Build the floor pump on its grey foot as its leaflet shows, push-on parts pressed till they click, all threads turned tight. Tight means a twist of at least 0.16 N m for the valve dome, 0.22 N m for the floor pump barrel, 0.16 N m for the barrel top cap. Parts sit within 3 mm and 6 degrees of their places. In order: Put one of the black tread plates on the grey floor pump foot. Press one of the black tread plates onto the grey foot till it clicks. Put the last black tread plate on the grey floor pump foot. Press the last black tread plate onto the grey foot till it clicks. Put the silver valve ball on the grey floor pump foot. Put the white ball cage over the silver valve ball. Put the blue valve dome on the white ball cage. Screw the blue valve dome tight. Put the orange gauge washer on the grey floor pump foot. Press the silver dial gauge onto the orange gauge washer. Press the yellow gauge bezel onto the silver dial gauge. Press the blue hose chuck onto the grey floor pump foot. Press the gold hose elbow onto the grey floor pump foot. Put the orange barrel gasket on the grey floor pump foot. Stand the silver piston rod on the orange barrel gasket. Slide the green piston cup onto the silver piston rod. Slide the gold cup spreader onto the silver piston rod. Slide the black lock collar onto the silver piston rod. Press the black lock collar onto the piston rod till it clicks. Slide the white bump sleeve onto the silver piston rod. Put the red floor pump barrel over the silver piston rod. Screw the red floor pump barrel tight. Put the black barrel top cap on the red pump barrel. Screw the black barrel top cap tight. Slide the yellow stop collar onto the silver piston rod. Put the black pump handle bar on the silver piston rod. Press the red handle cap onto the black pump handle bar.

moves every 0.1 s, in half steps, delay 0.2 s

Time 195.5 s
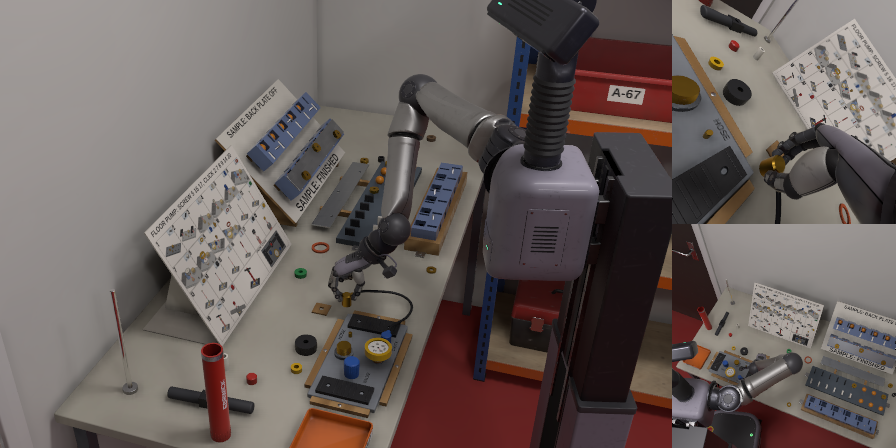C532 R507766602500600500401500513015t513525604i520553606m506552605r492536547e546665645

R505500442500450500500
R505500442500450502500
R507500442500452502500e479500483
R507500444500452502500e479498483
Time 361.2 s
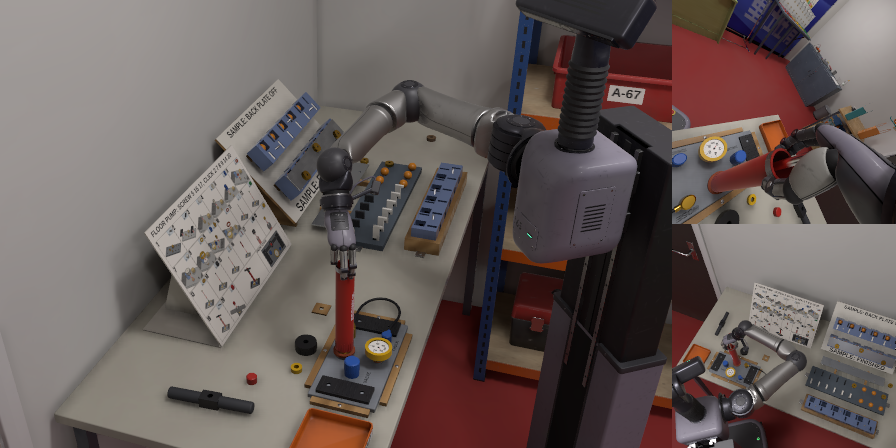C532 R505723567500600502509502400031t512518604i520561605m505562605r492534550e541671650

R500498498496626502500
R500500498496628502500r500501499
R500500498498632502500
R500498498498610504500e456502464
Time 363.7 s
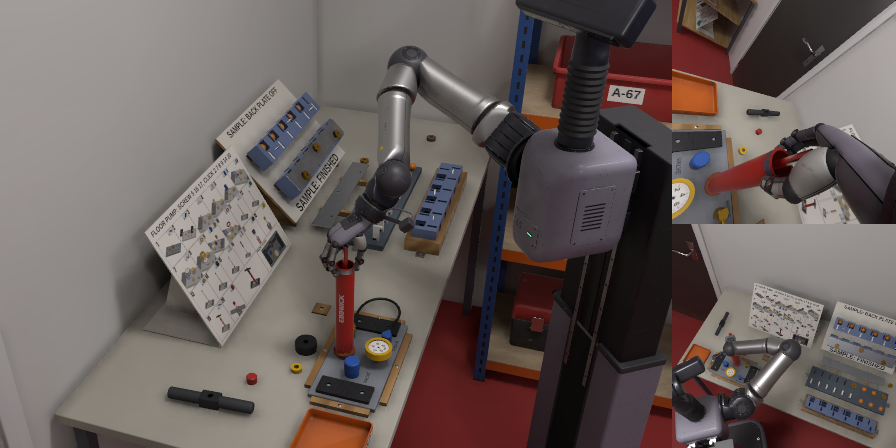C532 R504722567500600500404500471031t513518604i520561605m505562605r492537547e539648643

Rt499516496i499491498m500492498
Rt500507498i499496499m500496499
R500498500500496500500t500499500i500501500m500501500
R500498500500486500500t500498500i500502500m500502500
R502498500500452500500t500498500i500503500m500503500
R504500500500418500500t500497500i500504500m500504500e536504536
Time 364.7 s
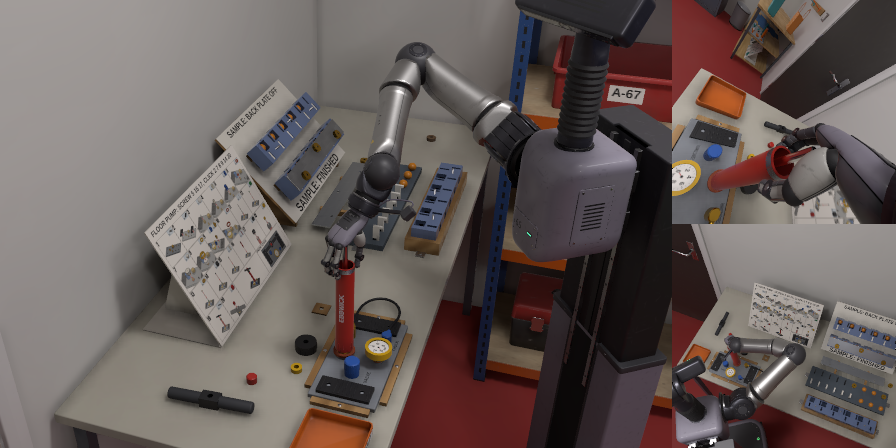C532 R505723568501600501420501440040t513513604i521566605m505567605r492536547e544648647

R496496496498420504500r500499504
R496496498498420502500
R500496498498416502500
R502498498498400500500r500500501
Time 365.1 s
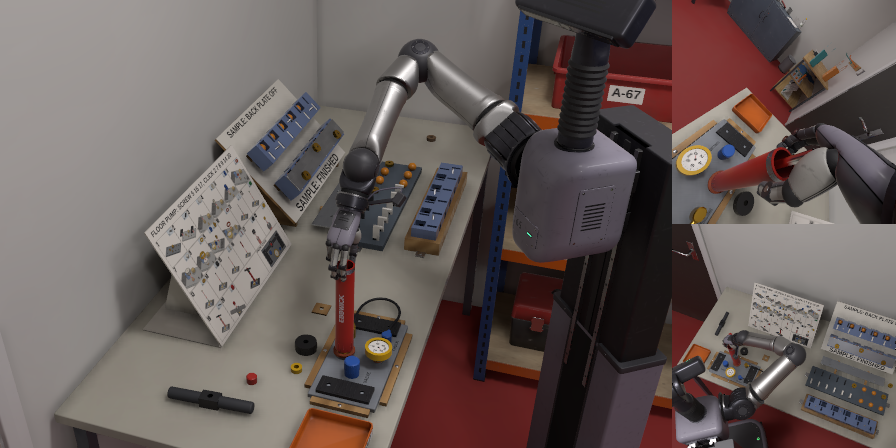C532 R505723567500600501461501408043t513511604i520567605m505567605r492534554e545647647

R502498496498382500500
R502498496498368498500
R502496494496362498500
R502496494496360498500
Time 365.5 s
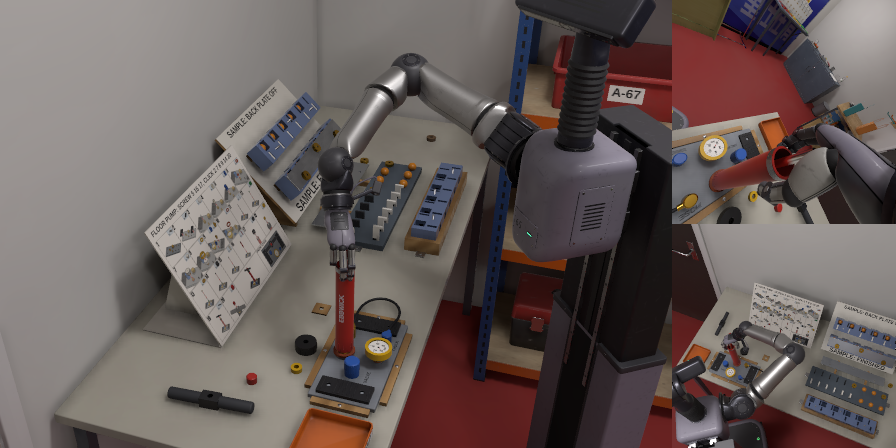C532 R504723568500600502515502401043t513511604i520567605m505567605r492534555e541654647

R504496494496360498500
R504496496498360498500e443508403
R504498496498366498500t500504500i500496500m500496500
R502498496500400498500t500505500i500495500m500495500
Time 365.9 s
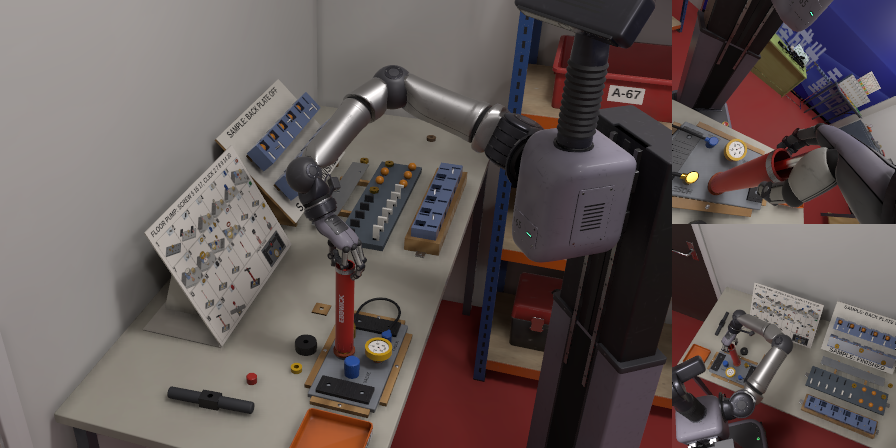C532 R504723568499600501579501439043t513511604i520567605m505567605r492534556e530656634

R502498498500442500500t500505500i500495500m500495500
Rt500504500i500495500m500495500
R502498500500502500500t500499500i500495500m500495500
R502498498500544500500t499500500i500499500m500499500
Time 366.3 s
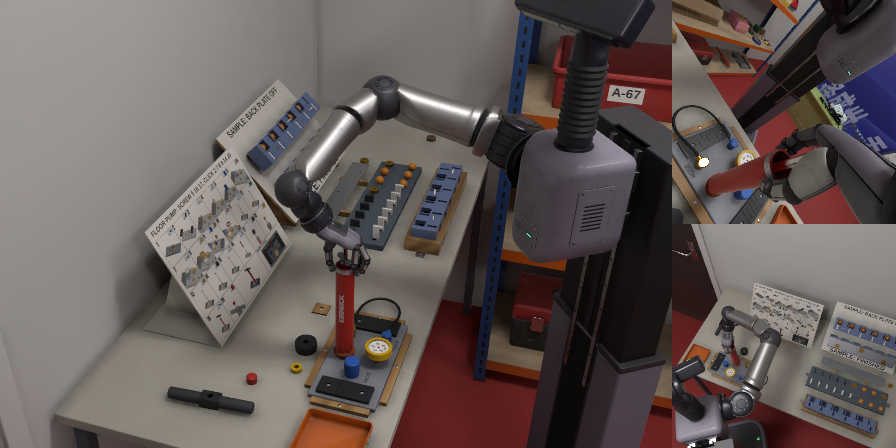C532 R504723567500600500599500486034t513515605i520562605m505563605r492534556e524657622

R502500498500588500500t500509498i500497499m500497498r500500499
R500500500500620500500t501517496i499494498m500493497r500500497e543500589
R502498500500636500500t503521495i499491498m500491497
R502498500500640500500m500490497
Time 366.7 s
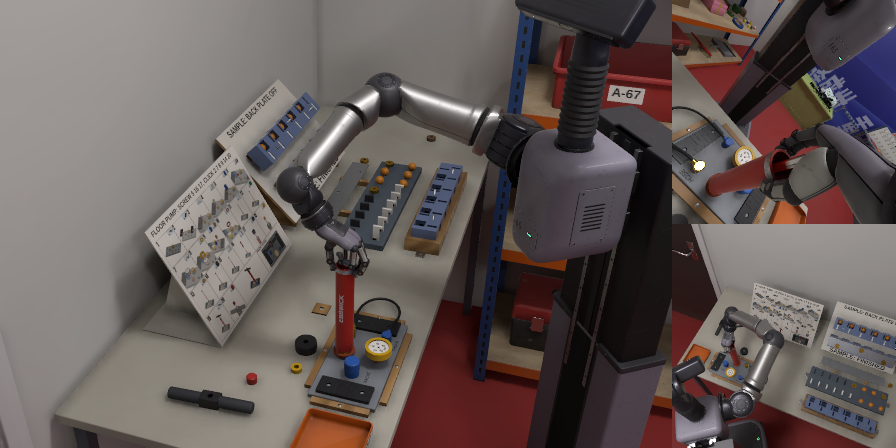C532 R504723567499600500592501461032t512516604i520561605m505562605r492534555e526656625

R502498498498642500500i499490498m499489497r500500498
R502498498498640500500i498489498r500500498e570492582
R502498498498636500500r500500498
R502498498496618500500
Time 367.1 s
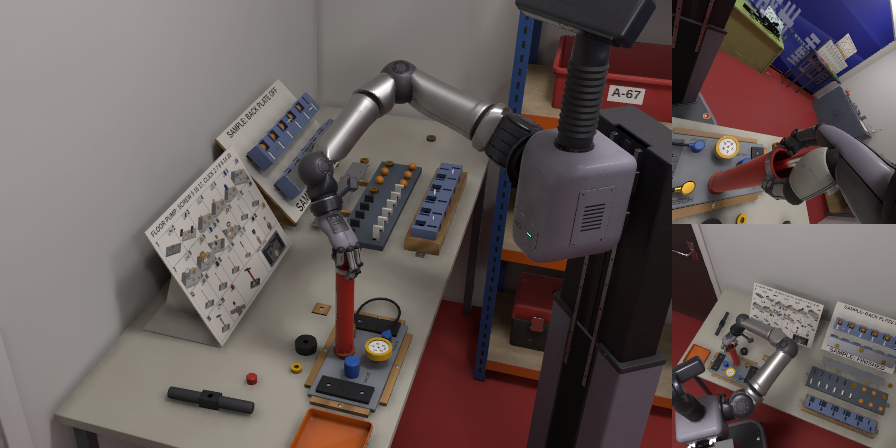C532 R504723567499600502540502408030t512518604i520561605m505562605r492534552e535655640

R502498498496598502500r500500498e535444512
R502498498496582502500
R500498498498572502500
R502498500498568500500i499488497r500501498e511406451
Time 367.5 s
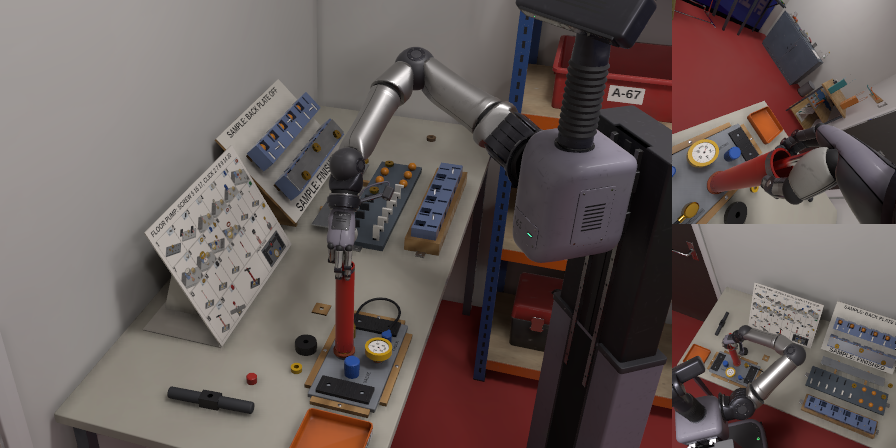C532 R504723567500600501483501401030t513518604i520562605m504562605r492534550e543651648

R504498500500562500500e508448472
R504498500498560498500
R502498500498560500500
R502498500500564500500m501489497r500501499
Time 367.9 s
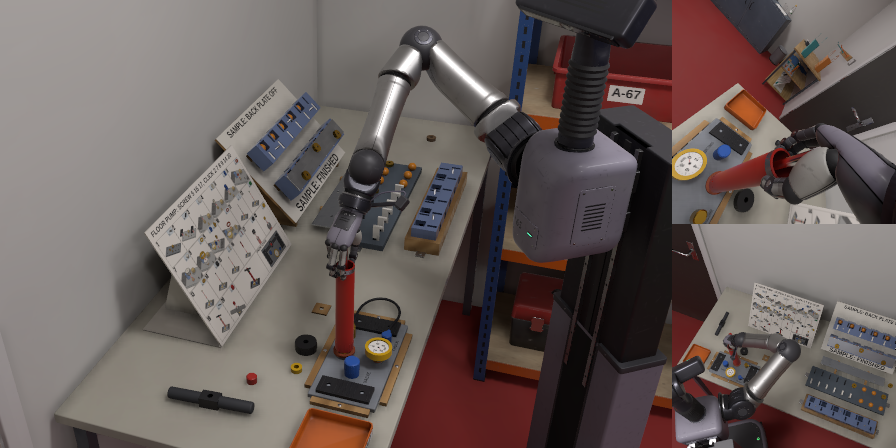C532 R505723567500600501447501415030t513518604i520561605m504561605r492534548e545638642

R502498500500584502500
R500498500500608502500
R500498500500628502500
R500498500500640504500
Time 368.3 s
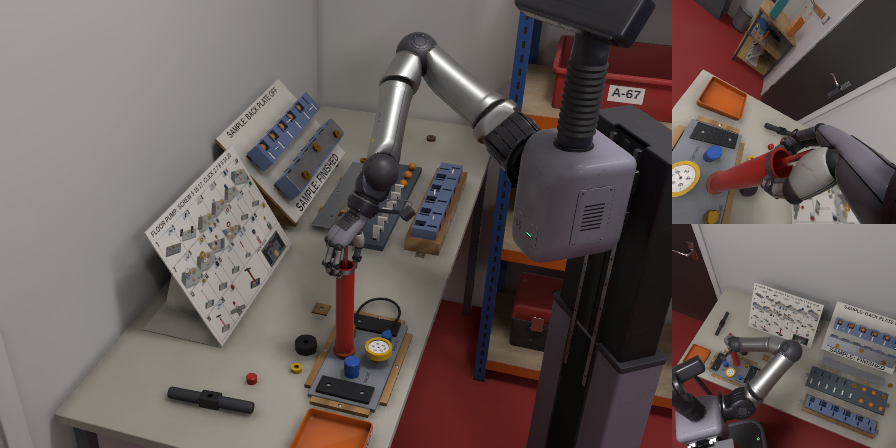C532 R505723567501600501417501444030t513518604i521561605m505562605r492536547e544641643

R502498500500644504500
R502498500500642504500
R504498498500608502500
R504498498500564502500
